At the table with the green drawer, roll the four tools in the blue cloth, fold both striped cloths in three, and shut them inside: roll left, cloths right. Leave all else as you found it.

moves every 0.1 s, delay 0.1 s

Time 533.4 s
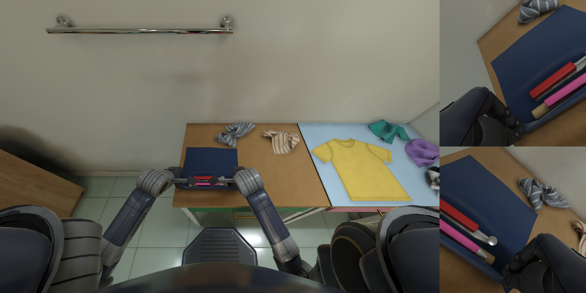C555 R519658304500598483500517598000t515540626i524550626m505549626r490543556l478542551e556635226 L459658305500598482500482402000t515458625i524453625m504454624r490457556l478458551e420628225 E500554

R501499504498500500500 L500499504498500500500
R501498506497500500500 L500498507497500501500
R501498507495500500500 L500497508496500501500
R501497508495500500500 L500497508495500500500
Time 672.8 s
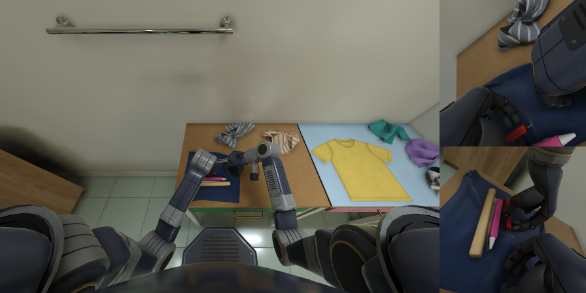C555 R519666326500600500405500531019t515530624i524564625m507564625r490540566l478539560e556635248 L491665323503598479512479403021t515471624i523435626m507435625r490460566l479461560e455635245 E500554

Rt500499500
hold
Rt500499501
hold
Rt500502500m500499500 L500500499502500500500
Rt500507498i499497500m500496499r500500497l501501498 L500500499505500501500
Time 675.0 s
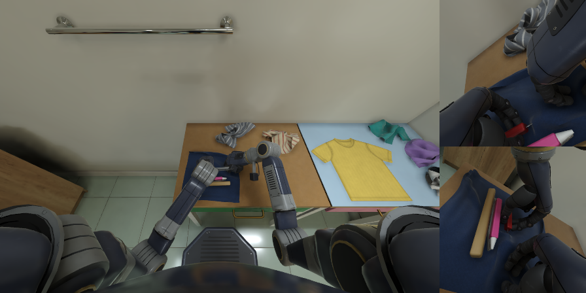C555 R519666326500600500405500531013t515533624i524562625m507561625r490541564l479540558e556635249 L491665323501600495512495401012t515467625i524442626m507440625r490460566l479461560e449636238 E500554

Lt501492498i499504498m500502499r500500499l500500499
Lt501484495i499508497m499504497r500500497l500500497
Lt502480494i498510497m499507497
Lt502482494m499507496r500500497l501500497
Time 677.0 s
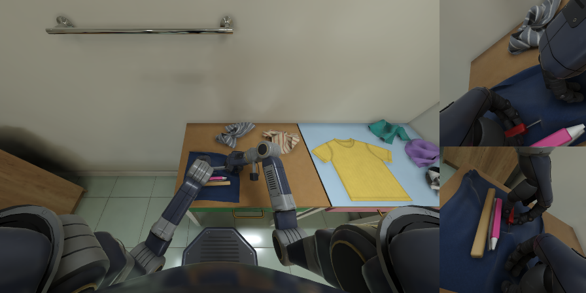C555 R519666326500600500405500531013t515533624i524562625m507561625r490541564l479540558e556635249 L487664323501600495512495401009t514466624i524443625m506441625r490458556l478458551e448636237 E500554

L494499499
L495499500
L495499500
L496499499
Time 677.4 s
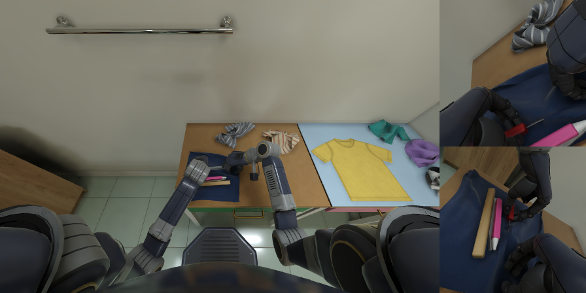C555 R519666326500600500405500531013t515533624i524562625m507561625r490541564l479540558e556635249 L485664323501600495512495401009t514466624i524443625m506441625r490458556l478458551e448636236 E500554

L498499499
hold
hold
hold
L498500499
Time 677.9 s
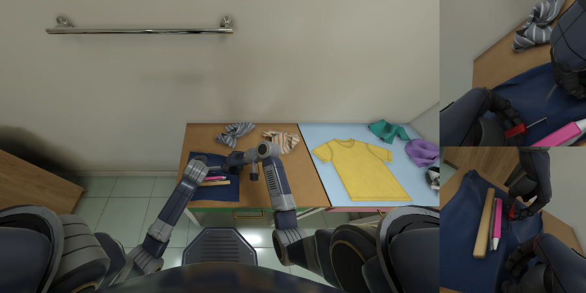C555 R519666326500600500405500531013t515533624i524562625m507561625r490541564l479540558e556635249 L484664323501600495512495401009t514466624i524443625m506441625r490458556l478458551e448636236 E500554

L497499499
L496499499
L495499499
L495499499
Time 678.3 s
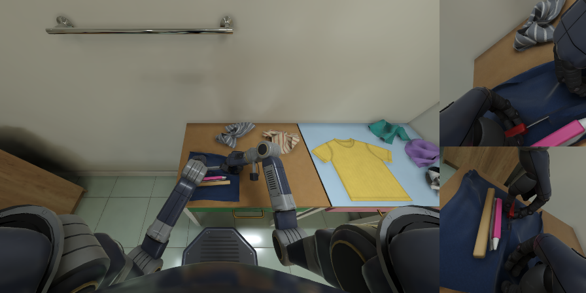C555 R519666326500600500405500531013t515533624i524562625m507561625r490541564l479540558e556635249 L483664323501600495512495401009t514466624i524443625m506441625r490458556l478458551e447636235 E500554

L495499499
L495499499
L495499499
L495499499
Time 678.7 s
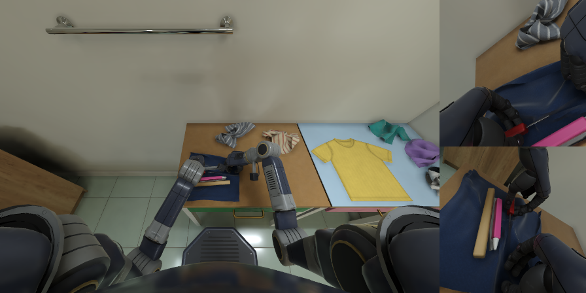C555 R519666326500600500405500531013t515533624i524563625m507561625r490541564l479540558e556635249 L480664323501600495512495401009t515466624i524443626m506441625r490458556l478458551e447636234 E500554

L495500499
L495500499
L495499498
L495499498
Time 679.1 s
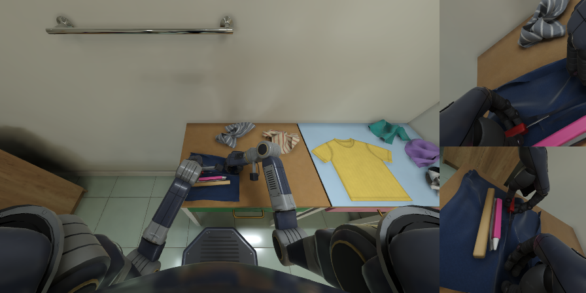C555 R519666326500600500405500531013t515533624i524563625m507561625r490541564l479540558e556635249 L478664323501600495512495401009t515466624i524443626m506441625r490458556l478458551e446635233 E500554

L495499499
L496499500
L497499499
hold
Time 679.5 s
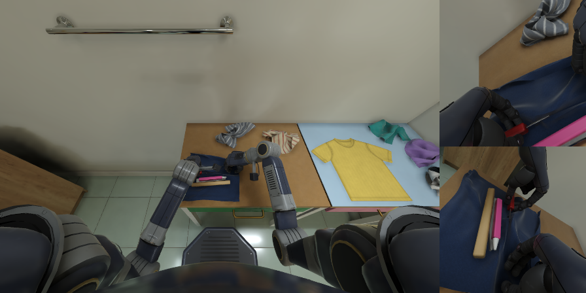C555 R519666326500600500405500531013t515533624i524563625m507561625r490541564l479540558e556635249 L476664323501600495512495401009t515466624i524443626m506441625r490458556l478458551e446635232 E500554

hold
hold
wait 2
L500498499501500500500
L500496499503501500500
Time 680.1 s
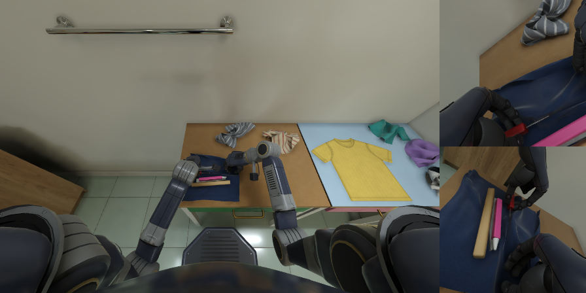C555 R519666326500600500405500531013t515533624i524563625m507561625r490541564l479540558e556635249 L476664323501600495512495401009t515466624i524443626m506441625r490458556l478458551e445635232 E500554

L500494498505501501500
L499493497505501501500
L499493498506502500500
L499493498506502500500
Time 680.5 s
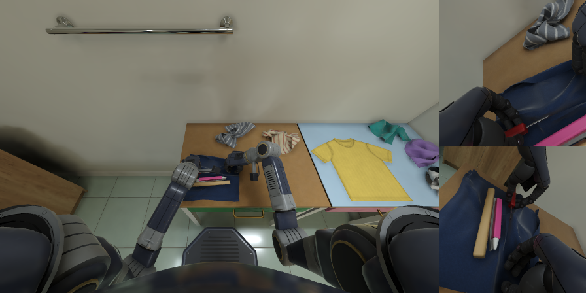C555 R519666326500600500405500531013t515533624i524563625m507561625r490541564l479540558e556635249 L476661322500600501511501401009t515466624i524443626m506441625r490458556l478458551e443635230 E500554

L499493498506502501500
L499494498506501501500
L499494498505501500500
L500495498504501500500
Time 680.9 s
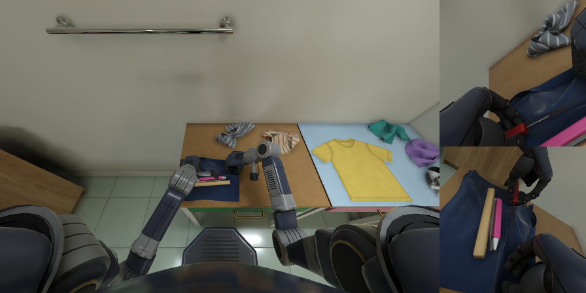C555 R519666326500600500405500531014t515533624i524563625m507561625r490541564l479540558e556635249 L475659322499599510508510401009t515466624i524443626m506441625r490458556l478458551e440634226 E500554

hold
hold
hold
hold
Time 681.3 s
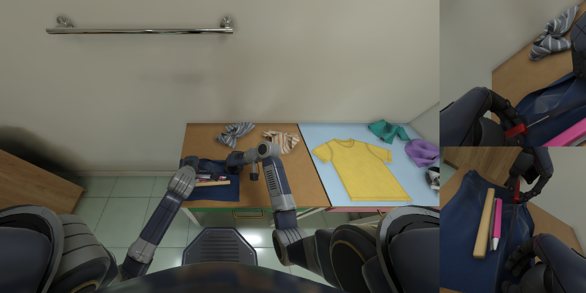C555 R519666326500600500405500531013t515533624i524563625m507561625r490541564l479540558e556635249 L475657322499599514507514401009t514466624i524443625m506441625r490458556l478458551e439633224 E500554

hold
L500499499
hold
hold
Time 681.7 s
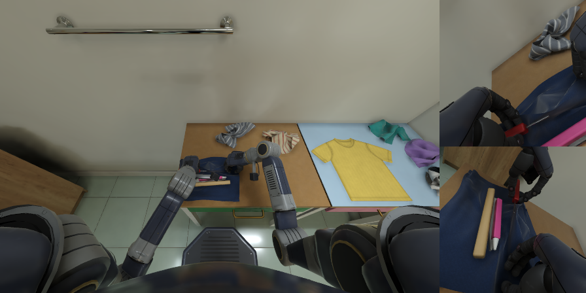C555 R519666326500600500405500531013t515533624i524563625m507561625r490541564l479540558e556635249 L475657322499599514507514401009t514466624i524443625m506441625r490458556l478458551e439633224 E500554

hold
L498501500499501500500
L496502500497502500500
L495503501496502500500
L494504502495502500500
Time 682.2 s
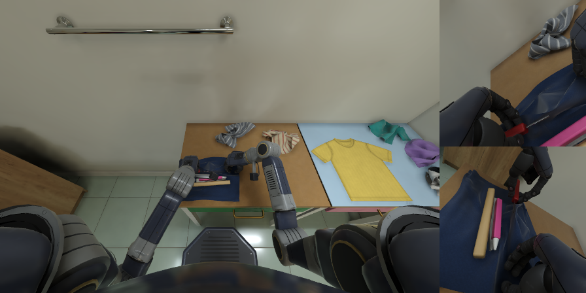C555 R519666326500600500405500531013t515533624i524563625m507561625r490541564l479540558e556635249 L474658322500599512506512401009t515466624i524443626m506441625r490458556l478458551e439633224 E500554

L493504501495502500500
L493504501495503500500
L493504501496503500500
L493503501496502500500
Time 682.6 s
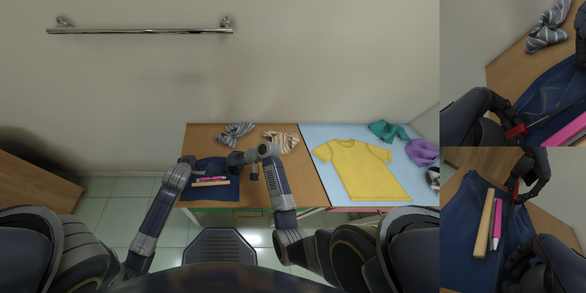C555 R519666326500600500405500531014t515533624i524563625m507561625r490541564l479540558e556635249 L472660323500600504502504400009t515466624i524443626m506441625r490458556l478458551e442634226 E500554

L493502501
L492501500
L491501499
L491500500500500500500
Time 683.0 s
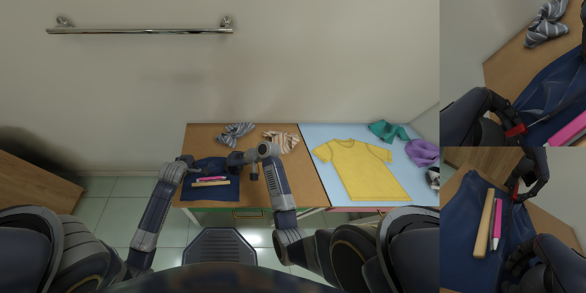C555 R519666326500600500405500531014t515533624i524563625m507561625r490541564l479540558e556635249 L468661323500600500500500400009t515466624i524443626m506441625r490458556l478458551e443634227 E500554

L491500500
L492500500
L492500499
L491500499
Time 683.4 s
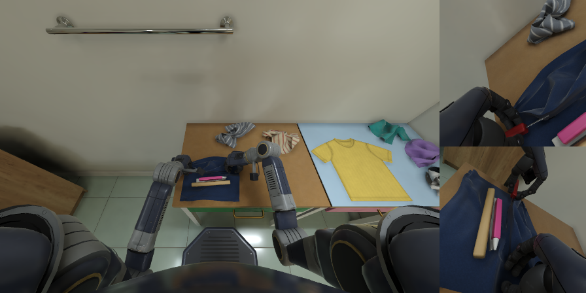C555 R519666326500600500405500531014t515533624i524563625m507561625r490541564l479540558e556635249 L464662324500600500500500400009t515466624i524443626m506441625r490458556l478458551e443634226 E500554

L491500500
L492500500
L492500499
L492500499
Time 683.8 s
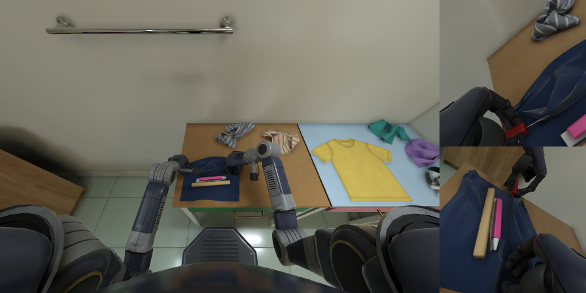C555 R519666326500600500405500531014t515533624i524563625m507561625r490541564l479540558e556635249 L461662324500600500500500400009t515466624i524443626m506441625r490458556l478458551e443634225 E500554

L493500500
L495500500e497500501
L497500499
hold
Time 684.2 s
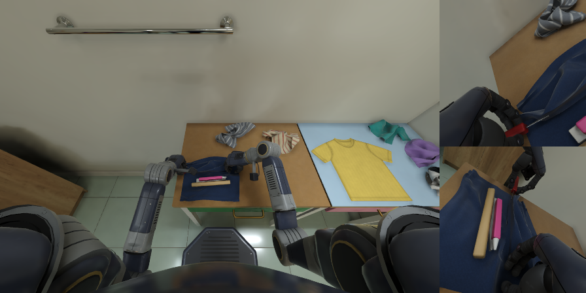C555 R519666326500600500405500531014t515533624i524563625m507561625r490541564l479540558e556635249 L458662324500600500500500400009t515466624i524443626m506441625r490458556l478458551e443634225 E500554

hold
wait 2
L498499500
L496499499
L494500499
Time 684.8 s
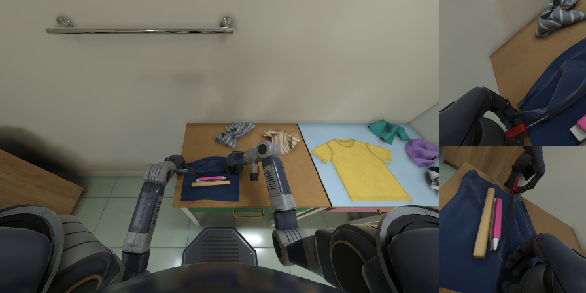C555 R519666326500600500405500531014t515533624i524563625m507561625r490541564l479540558e556635249 L457662324500600500500500400009t515466624i524443626m506441625r490458556l478458551e443634224 E500554

L492500499
L492500499
L492499499
L492499499
